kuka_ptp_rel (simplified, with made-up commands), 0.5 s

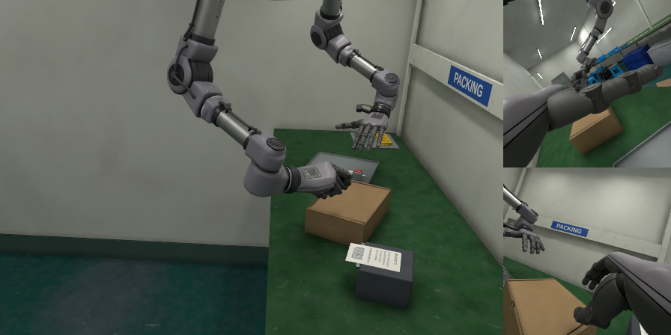R joints -20 13 90 99 -61 -86, 282 -112 950, 11 68 -72, 58 55 61, 40, tips 15 19 124, 23 74 126, 5 74 125, -11 40 66, -27 38 60. L joints -34 27 104 91 -62 -99, 181 212 942, 9 -39 -91, -24 88 -41, 89, tips 121 -17 54, 27 -118 119, 5 -123 122, -17 -118 118, -41 -109 98. Torso joints 718. Base. Camera 816 -994 1434, -63 67 -39, 73 69 2

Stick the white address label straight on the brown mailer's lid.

R: PTP_REL {A1 0.86, A2 1.44, A3 -3.75, A4 7.23, A5 0.25, A6 -8.01}
L: PTP_REL {A1 -0.58, A2 0.05, A3 0.30, A4 0.15, A5 0.52, A6 -0.17}
L: GRIP(88.7)
